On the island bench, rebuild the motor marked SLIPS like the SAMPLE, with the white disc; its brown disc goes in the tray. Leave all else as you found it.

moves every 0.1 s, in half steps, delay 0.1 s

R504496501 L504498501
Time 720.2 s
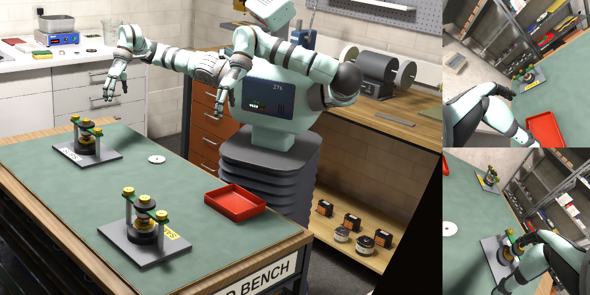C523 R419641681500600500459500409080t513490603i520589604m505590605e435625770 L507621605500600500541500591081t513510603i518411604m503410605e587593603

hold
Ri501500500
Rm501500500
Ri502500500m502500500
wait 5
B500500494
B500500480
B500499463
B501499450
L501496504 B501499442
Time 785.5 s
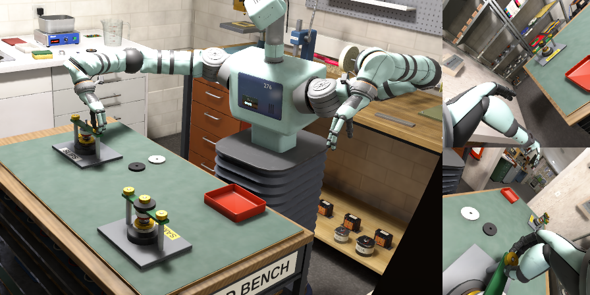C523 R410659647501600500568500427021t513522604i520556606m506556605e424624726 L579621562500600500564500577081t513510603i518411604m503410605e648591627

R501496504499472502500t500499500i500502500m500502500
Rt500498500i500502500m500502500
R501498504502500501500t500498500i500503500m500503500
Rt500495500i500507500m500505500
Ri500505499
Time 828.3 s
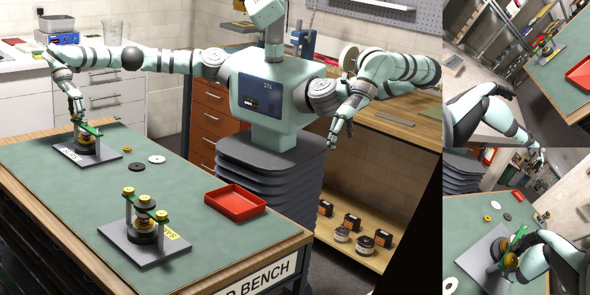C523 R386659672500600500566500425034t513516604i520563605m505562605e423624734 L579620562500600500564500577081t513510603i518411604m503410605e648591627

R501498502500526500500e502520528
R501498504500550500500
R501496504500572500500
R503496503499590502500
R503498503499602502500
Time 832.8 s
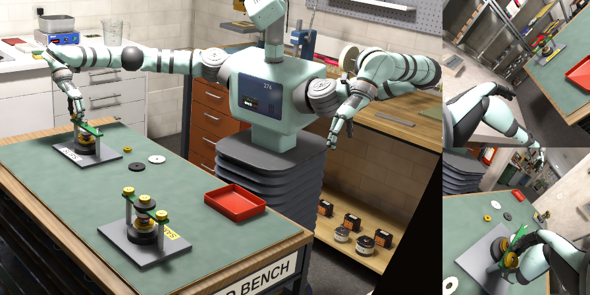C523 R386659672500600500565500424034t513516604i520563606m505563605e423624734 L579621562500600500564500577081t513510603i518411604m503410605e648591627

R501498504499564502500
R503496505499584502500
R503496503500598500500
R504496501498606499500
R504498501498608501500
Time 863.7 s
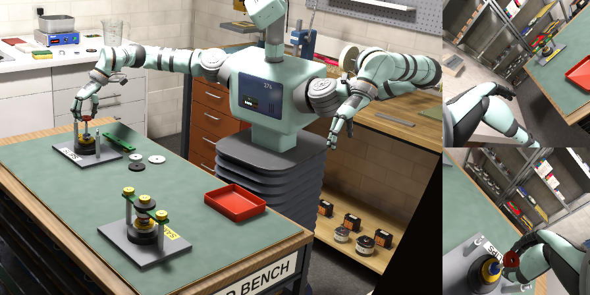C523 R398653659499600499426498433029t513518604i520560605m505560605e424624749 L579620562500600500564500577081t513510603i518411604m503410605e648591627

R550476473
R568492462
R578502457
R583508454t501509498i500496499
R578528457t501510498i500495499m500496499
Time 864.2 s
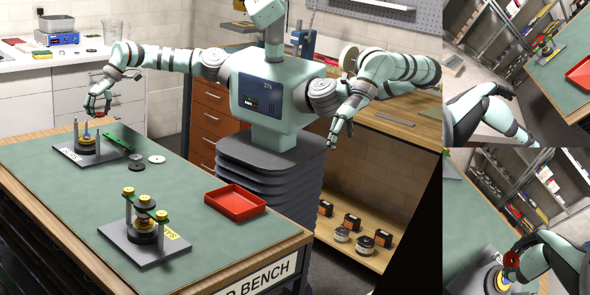C523 R413649651498600499426498433029t513518604i520560605m505560605e423622740 L579620562500600500564500577081t513510603i518411604m503410605e648591627

R565552463t501511498m500495499
R542574477
R524588489
R511594497
R503592503
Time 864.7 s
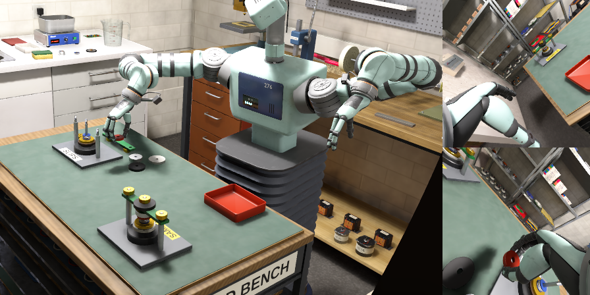C523 R428665642498600500426498433028t513519604i520560605m505560605e424630730 L579621562500600500564500577081t513510603i518411604m503410605e648591627

R501574504
R499552502
R499534502
R501520502t500508499i499496500m500496499
R501506502t500503500i500499500m500499500
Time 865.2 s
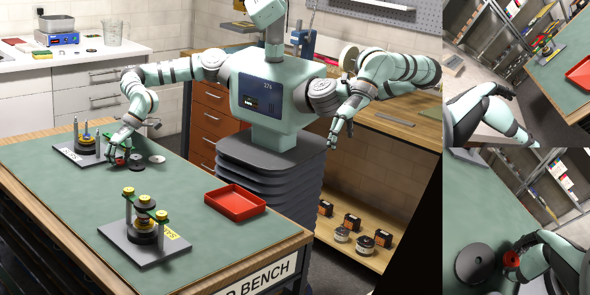C523 R428684642499600499426499433028t513519604i520560605m505560605e425641730 L579620562500600500564500577081t513510603i518411604m503410605e648591627

Rt500499500i500501500m500501500
Rt500498500m500501500
Rt500497500i500501500m500501500
Rt500496500i500502500m500502500
Rt500492500i500506500m500505500
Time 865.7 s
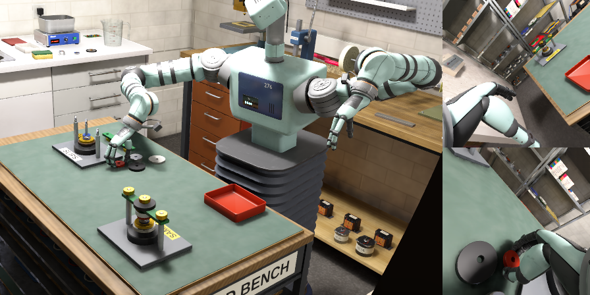C523 R428685642499600499426498433031t513519604i521562605m505563605e425642730 L579621562500600500564500577081t513510603i518411604m503410605e648591627

Rt500489501i500507500m500507500
Rt500488501i500505500m500507500
Rt500489500m500504500
Rt500490500m500500499
Rt500491500i499500500m500498500
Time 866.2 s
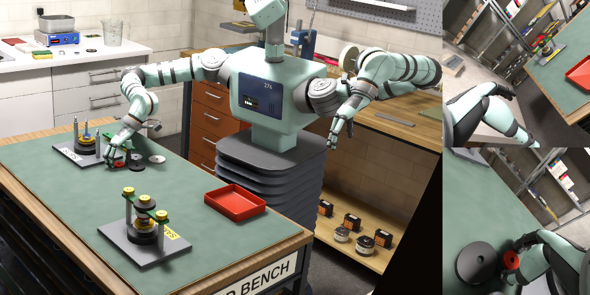C523 R428685642499600499426498433045t513512605i521569605m505570605e425642730 L579621562500600500564500577081t513510603i518411604m503410605e648591627

Rt500493500
hold
hold
R501488504t500492499i500504500m500504500
R501474504t500492499i500505500m500505500
R499446502t500498500
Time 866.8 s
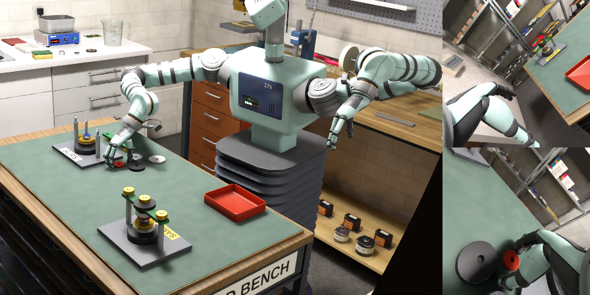C523 R428684642499600499426499433052t513504604i520569605m505569605e425641730 L579621562500600500564500577081t513510603i518411604m503410605e648591627

R499422502t500503501
R499408502t500505501
R496400505i500497500m500497500
R484402512t500508500i500495500m500495500
R466410521t500510500m500495500
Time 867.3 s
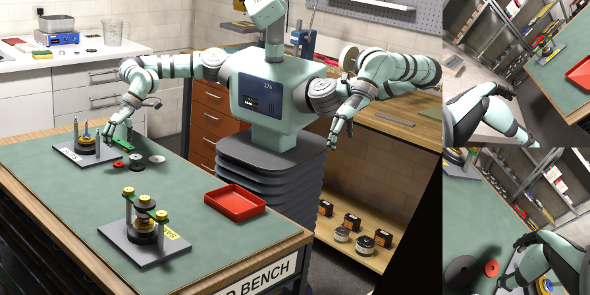C523 R428664642499600499426498433056t513504605i520573605m505573605e424630730 L579621562500600500564500577081t513510603i518411604m503410605e648591627

R446432534t500504500i500495500m500495500
R430454546t500504500i500495500m500495500
R420476551t500500499i500499500m500499500
R418492550t500506499i500498500m500498499
R428500545500500500500t500499500i500499500m500499500
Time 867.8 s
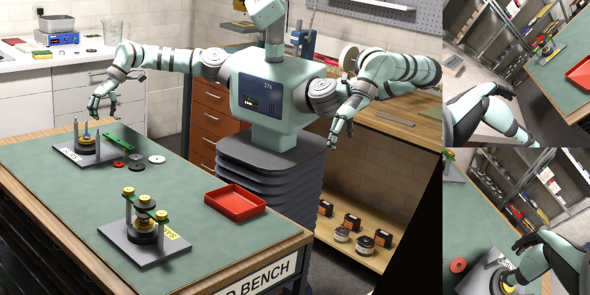C523 R412648651499600499426499433041t513512605i520566605m505566605e423621740 L579621562500600500564500577081t513510603i518411604m503410605e648591627

R443504537t500503500i500497500m500497500
R463516524t500499500i501500500m500501500
R481524513t500501500i500499500m501500500
R494516506m500501500
hold
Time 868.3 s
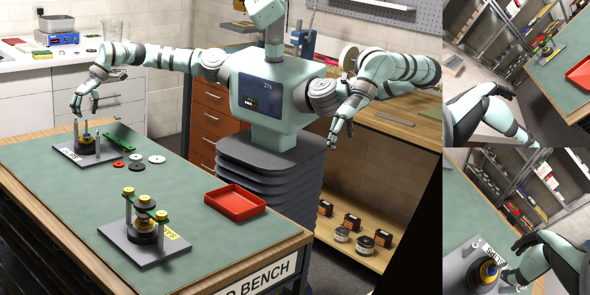C523 R398652659499600499426499433038t513514604i520565605m505565605e424623749 L579620562500600500564500577081t513510603i518411604m503410605e648591627

hold
hold
R502512501
R502530501i500501500
R501544502
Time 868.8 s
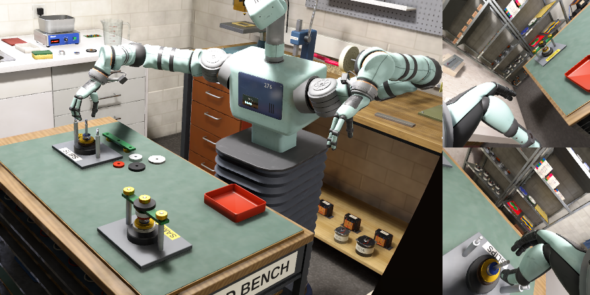C523 R398655659499600499426499433038t513514604i520564605m505565605e424624749 L579620562500600500564500577081t513510603i518411604m503410605e648591627

R501554502
R501552502
R501544502t500503500i500497500m500497500
R502532501t500505500i500495500m500495500
R501520502i500495500
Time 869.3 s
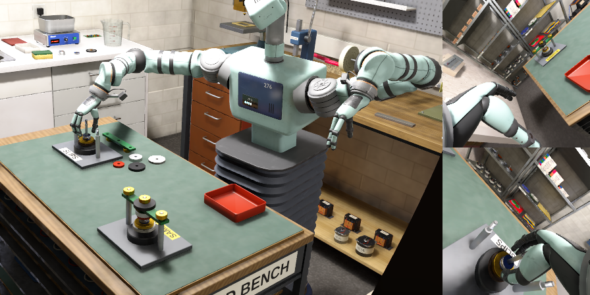C523 R398669660499600499426499433034t513516604i520562605m505563605e424630750 L579620562500600500564500577081t513510603i518411604m503410605e648591627

R501508502t500504500i500495500m500495500
Rt500501500i500499500m500499500
Rt500506499i500497499m500497499
Rt500503500i500496500m500496500
Rt500504500i500496500
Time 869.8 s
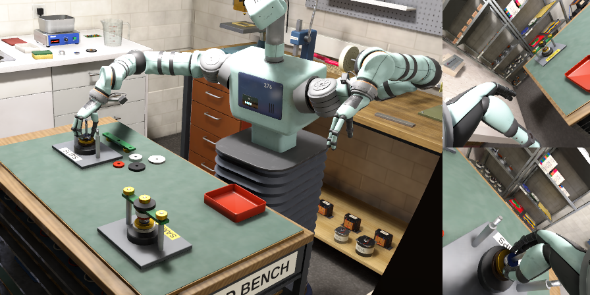C523 R398671660499600499426499433024t513521604i520558605m505558605e425631750 L579620562500600500564500577081t513510603i518411604m503410605e648591627

Rt500498500i500497500m500496500
Ri501500500m500498500
Rt500504499i500499499
Rt500509498i499497499m500498499
hold
Rt500505499
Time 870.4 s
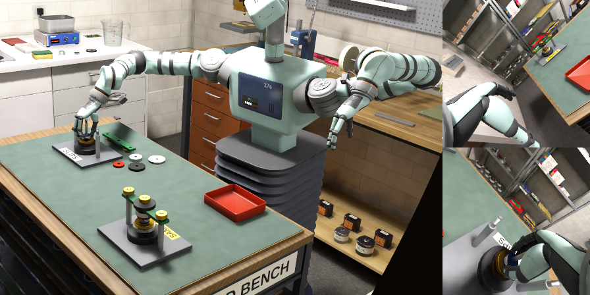C523 R398671660499600499426499433020t513522604i520555605m505555605e425631750 L579620562500600500564500577081t513510603i518411604m503410605e648591627

Rt500505499m500496498
hold
Rt501506499
R501494502t501507499i500497499m500497499
R501480502
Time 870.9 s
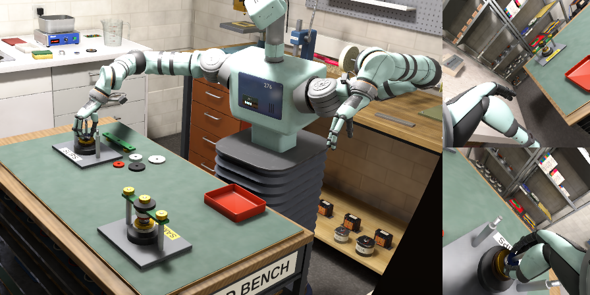C523 R398671660499600499426499433020t513522604i519555605m505555604e425631750 L579620562500600500564500577081t513510603i518411604m503410605e648591627

R501462502i500496499
R502446501t500508498m500496499
R502438501
R501434502
R499436504t500508498
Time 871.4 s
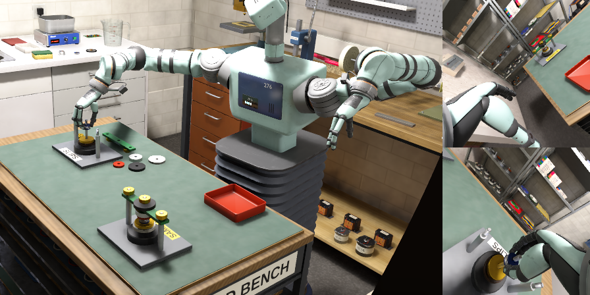C523 R398660660499600499426499433019t513523604i520554605m505555605e424626750 L579620562500600500564500577081t513510603i518411604m503410605e648591627

R494446513t501509498
R487458528i499496499m500495498
R475474547
R466490565i499495499
R460496578
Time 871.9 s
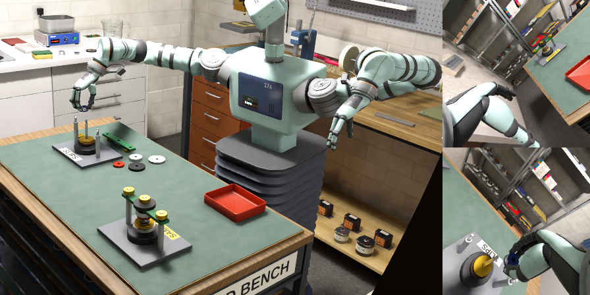C523 R395648665499600499426499433019t513523604i520554605m505555605e425620754 L579621562500600500564500577081t513510603i518411604m503410605e648591627

R456500585
R455504587t501510498
R456512583
R461532574
R467554561
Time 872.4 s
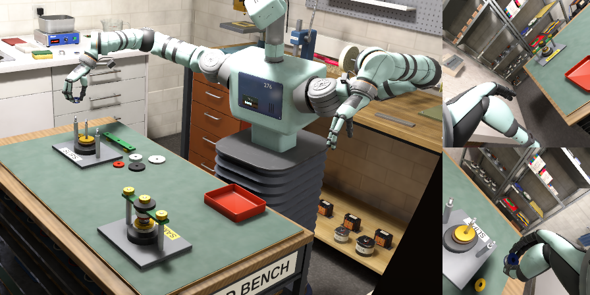C523 R383650687499600499426499433019t513523604i520554605m505555605e432612770 L579620562500600500564500577081t513510603i518411604m503410605e648591627

R477574541
R489586524
R497590511500500500500
R501586502
R504570501
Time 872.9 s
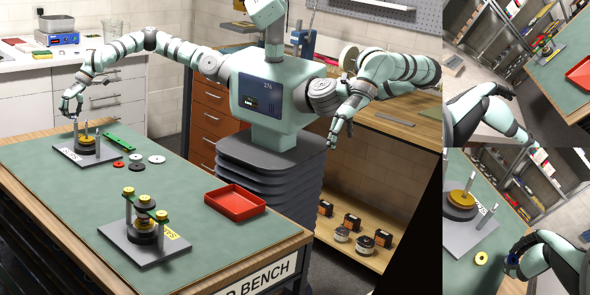C523 R377671697499600499426499433019t513523604i520554605m505555605e434614775 L579620562500600500564500577081t513510603i518411604m503410605e648591627

R504550501
R502532501
R502518501t500507498i500497499m500496499
Rt500502500i500499500m500499500
Rt500499500i500501500m500501500
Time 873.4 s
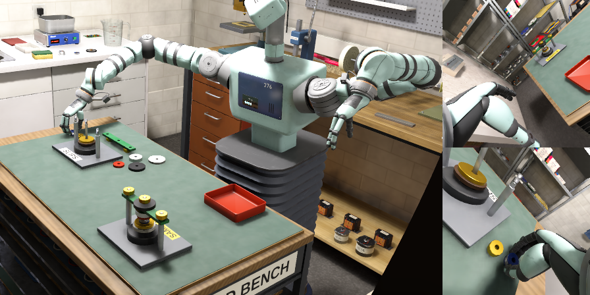C523 R377684697499600499426499433019t513523604i520554605m505555605e433621774 L579620562500600500564500577081t513510603i518411604m503410605e648591627

R501498502t500499500i500501500m500501500
Rt500498500i500502500m500502500
Rt500498500i500503500m500503500
Rt500494500i500506500m500506500
Rt500492500i500506500m500506500
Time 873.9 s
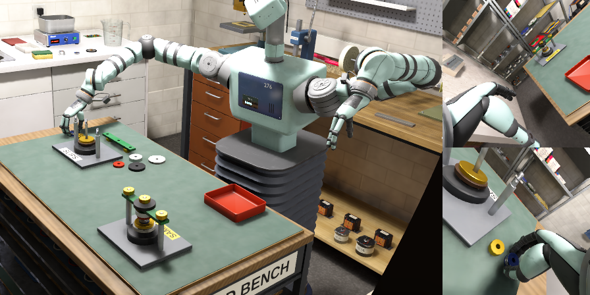C523 R377685697499600499426499433023t513521605i520557605m505557605e433621774 L579620562500600500564500577081t513510603i518411604m503410605e648591627

R502496501t500492500i500505500
Rt500494500
Rt500499500
Rt500502500
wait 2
R502486501
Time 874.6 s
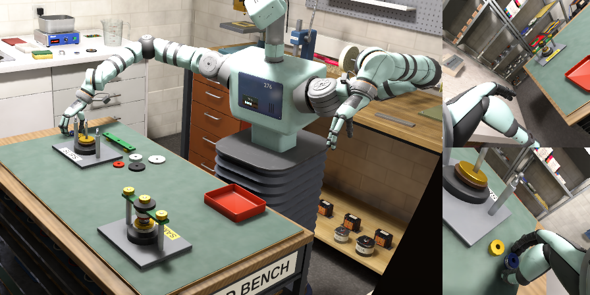C523 R377685697499600499426499433036t513514605i520563605m505563605e433621774 L579620562500600500564500577081t513510603i518411604m503410605e648591627

R502470501t500498500i500503500m500503500
R501440502t500492500i500509500m500509500
R501414502t500489500i500512500m500511500
R504398499i500509500m500509500
R509394492
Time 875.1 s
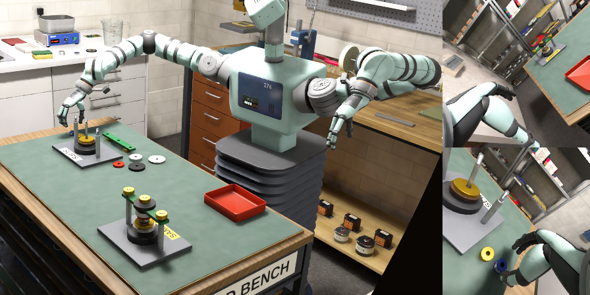C523 R377670697499600499426498433053t513507605i520573605m506572605e435613775 L579620562500600500564500577081t513510603i518411604m503410605e648591627

R517400472
R528414450
R540442429t500499500
R549468414
R553484407
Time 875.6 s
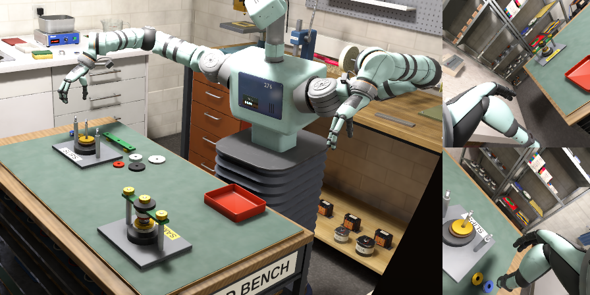C523 R383649687499600499426499433059t513504605i520575605m506575605e432613770 L579620562500600500564500577081t513510603i518411604m503410605e648591627

R553494407
R548498416
R542502431
R528516456
R517526478
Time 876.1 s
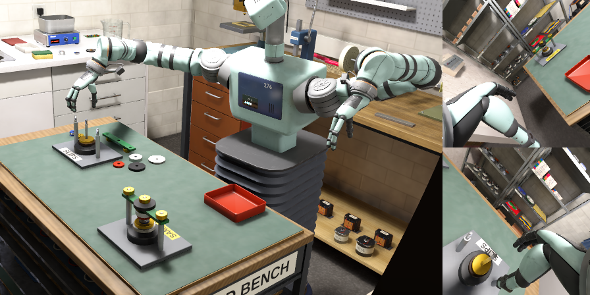C523 R396648663499600499426499433059t512503605i520575605m506575605e425621751 L579621562500600500564500577081t513510603i518411604m503410605e648591627

R506518494
hold
hold
hold
R502516501
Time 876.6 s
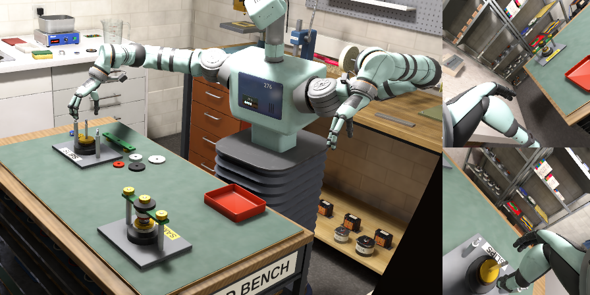C523 R398652660499600499426499433059t512503605i520575605m506575605e424624749 L579620562500600500564500577081t513510603i518411604m503410605e648591627

R502536501
R501552502
R501562502
R502560501
R500550500t500502500i500496500m500497500
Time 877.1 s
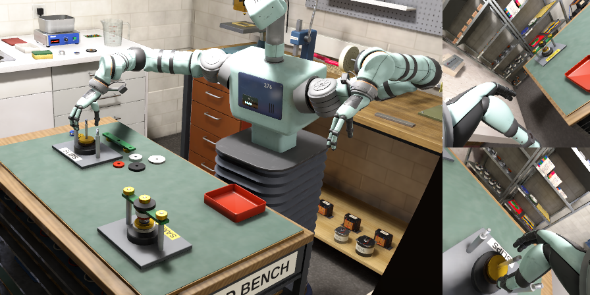C523 R398664659499600499426499433059t512503605i520575605m506575605e424629750 L579620562500600500564500577081t513510603i518411604m503410605e648591627

R500534500t500505500i500494500m500495500
R501520502m500495500
R503508503t500504500i500496500m500495500
Rt500501500i500499500m500499500
Rt500505500i500497500m500498500
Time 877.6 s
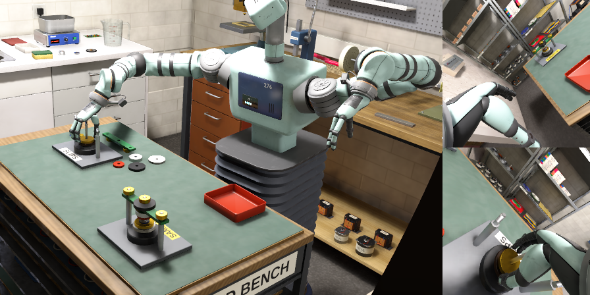C523 R398673659499600499426499433050t513507605i520569605m505570605e425633750 L579620562500600500564500577081t513510603i518411604m503410605e648591627

Rt500501500m500498500
Rt500504500i500495500m500495500
Rt500504500i500495500m500495500
Ri500495500m500499500
Rt500502500i500499500m500499500
Rt501507499i499498500m500497499
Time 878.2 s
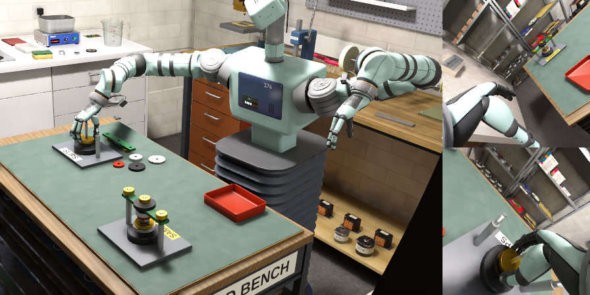C523 R398673659499600499426499433042t512510605i520564605m505566605e425633750 L579621562500600500564500577081t513510603i518411604m503410605e648591627

Rt501511499i499496500m500495499
Rt501511499m500494499
Rt501511499i499493499m500493499
Rt500509499i500494499
Rt500508499i500495499m500495499
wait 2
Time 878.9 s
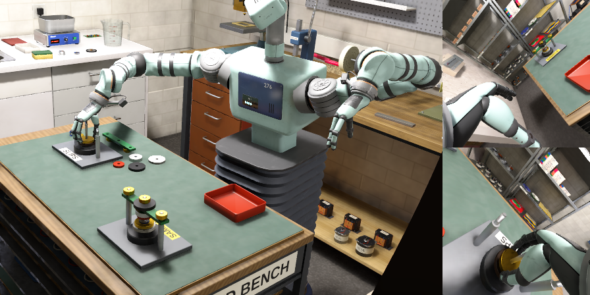C523 R398673659499600499426499433040t513512605i520564605m505565605e425633750 L579620562500600500564500577081t513510603i518411604m503410605e648591627

R499484502
R499470502
R501456502
R502446501t500510499
R501444502t500509499
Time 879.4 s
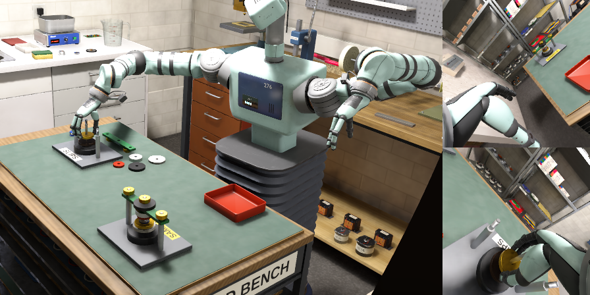C523 R398668659499600499426499433040t513511605i521564605m506565605e424630750 L579621562500600500564500577081t513510603i518411604m503410605e648591627

R501442502
R501442502t501511499m500495499
R501446504t501512499i499495500m500494499
R502452515i499495499
R501458532i499494499
